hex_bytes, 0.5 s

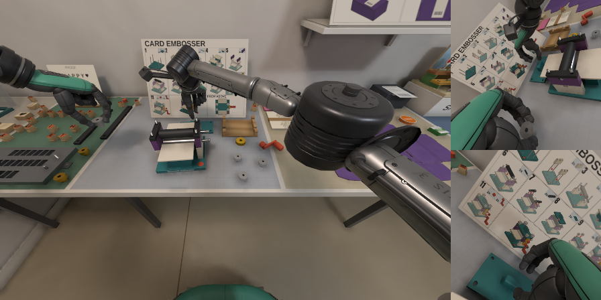R -122 311 493, 0 100 -1, -7 1 100, 29, tips 15 26 124, 24 69 125, 6 71 125, -10 41 65, -21 39 59. L -344 237 340, 0 100 -1, -60 0 -80, 19, tips 15 -29 124, 24 -61 125, 6 -63 125, -10 -43 56, -22 -42 51. Base. Head 0 32. Camera 388, 0 72 69, 100 0 0

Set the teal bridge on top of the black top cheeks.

7DF8299698017FE81BA928007CC80E8008188008007FC80D8017FF80F800800800800800800800800800F63800800800800800800800800800800800800800800800800800800800800
